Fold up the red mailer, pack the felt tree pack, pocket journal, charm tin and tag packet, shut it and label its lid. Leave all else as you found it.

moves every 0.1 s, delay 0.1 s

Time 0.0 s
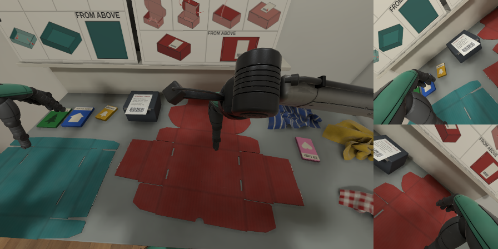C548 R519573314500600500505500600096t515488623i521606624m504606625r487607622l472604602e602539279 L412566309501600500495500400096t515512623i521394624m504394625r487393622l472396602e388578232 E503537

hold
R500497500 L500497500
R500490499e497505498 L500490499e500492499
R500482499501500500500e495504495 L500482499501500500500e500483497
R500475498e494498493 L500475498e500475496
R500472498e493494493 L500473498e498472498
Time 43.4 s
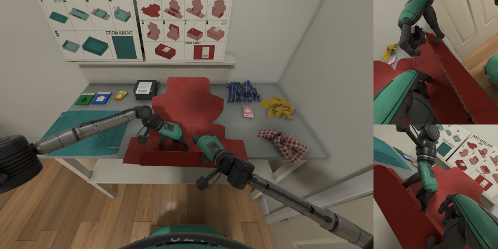C548 R513625323480591537458458580038t515510614i515583615m506544575r490540566l479539559e606587240 L487638338500600500400500503073t515513622i516395624m506456575r490459566l479461559e408568284 E500545

R506502474502502501500t500485507i501516506 Li502514503
R513496487503503501500t504487501i501515500
R517492495503503502500t504491499 Lt496494501
R519492497503504502500i500504499
R522494499504505502500
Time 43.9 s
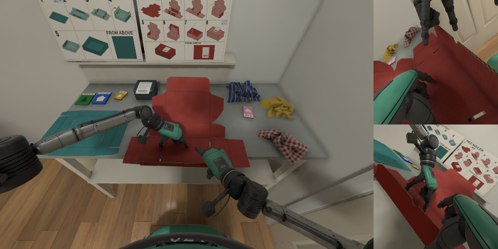C548 R517623313480589542462454580069t515489624i515605624m506544575r490540566l479539559e610584231 L488638338500600500400500503073t515513622i515395623m506456575r490459566l479461559e408568284 E500545

R525496501504505501500
R528499504503505501500
R530502507503505501500e512482492
R529505512503505501500
R525507519502504500500
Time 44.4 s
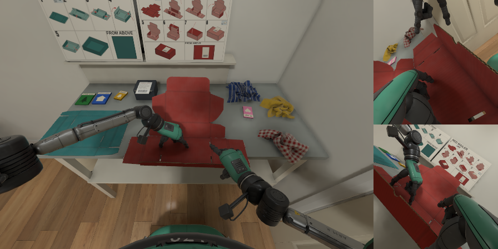C548 R532621314481585550471447579072t515487623i515605624m506544575r490540566l479539559e617574224 L488638338501600500400501503073t515514622i515395624m506456575r490459566l479461559e408568284 E500545

R515505531499503500500
R504502542497502499500
R490498546495500498500
R479496542493500497500
R467495531491502497500t501502501
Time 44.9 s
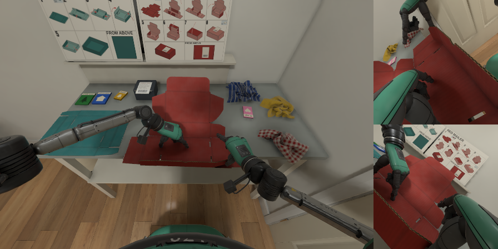C548 R535622332484587547473450582073t514486622i515605624m506544575r490540566l479539559e613580238 L487638338501600500400501503073t515514622i515395623m506456575r490459566l479461559e408568284 E500545

R459497518489505497500e467526539
R457502500486509497500t502503501e459529531 Li503513504
R461507487485512496500e456529520
R472512480486512497500
R484513481489510498500
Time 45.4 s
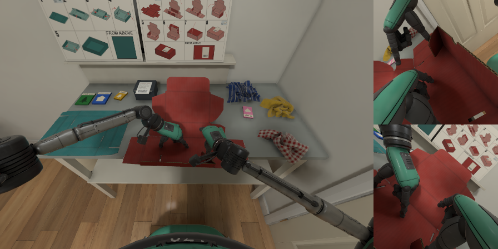C548 R516624333495596528483472594070t514489623i515605624m506544575r490540566l479539559e594594251 L488638338500600500400501503072t515513622i515395624m506456575r490459566l479461559e408568284 E500545

R494510488t502499500
R498505496497502499500
Lt497494501
Rt502497499
hold
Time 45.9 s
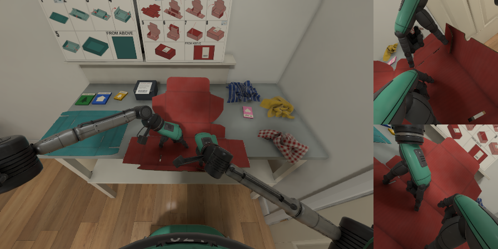C548 R514627329498598520489480597069t515490624i515605624m506544575r490540566l479539559e590596251 L487638338500600500400500503072t515513622i515395624m506456575r490459566l479461559e408568284 E500545

Rt503497499
hold
R502500503502499501500t502497499
R512492515508493502500t502497499
R526485527515488503500t501497499
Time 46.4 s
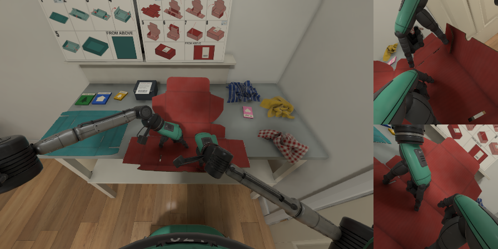C548 R514627329497598521488479597071t516488623i515605624m506544575r490540566l479539559e591595251 L488638338500600500400500503072t515513622i515395624m506456575r490459566l479461559e408568284 E500545

R542486524517487504500
R552492513515488504500t499501500
R556489510506492503500t498502501e550450485
R555484514496496502500e542443502
R545488516485498502500e530445516
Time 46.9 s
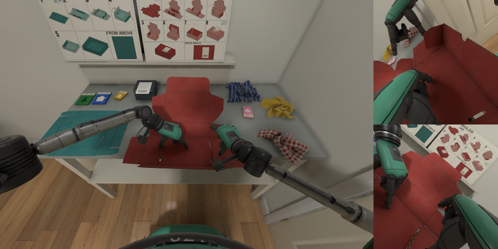C548 R537619339486591540472458586072t516487623i515605624m506544575r490540566l479539559e617572245 L487638338500600500400500503072t515513622i515395624m506456575r490459566l479461559e408568284 E500545

R535496514477498502500e518457520
R528500513473497503500
R524503512471497505500
R522504511470497505500
R521505510469496506500
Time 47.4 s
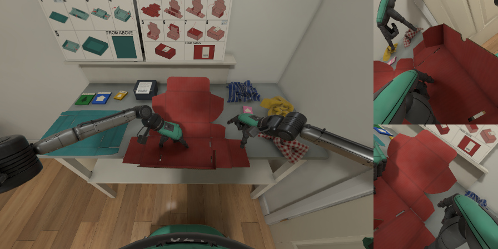C548 R553617343481598504470490595071t515488623i515605624m506544575r490540566l479539559e622559253 L488638338500600500400500503072t515513622i515395624m506456575r490459566l479461559e408568284 E500545

R518507513470496506500
R513513519473497505500
R501519523480497503500
R486523523489498501500
R476521513
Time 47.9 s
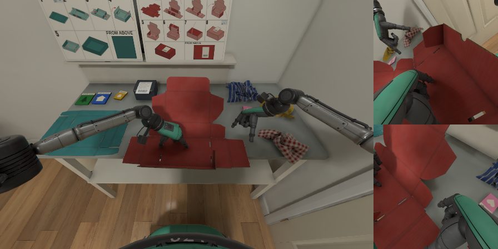C549 R559623350473585455462533586071t515488623i515605624m506544575r490540566l479539559e607566274 L487638338500600500400500503072t515513622i515395624m506456575r490459566l479461559e408568284 E500545

R474514494
R477503478
R483490469501501500500
R484481469
R476479474
